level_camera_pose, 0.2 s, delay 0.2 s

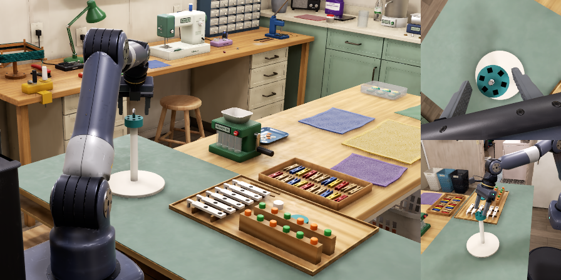R -216 612 1889, -8 91 41, 99 1 15, 69. Base. Camera 869, 1 35 94, 100 -4 0
R446653722492591541599501515069 B500500500

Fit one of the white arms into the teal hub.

R446644722492591541599502515032
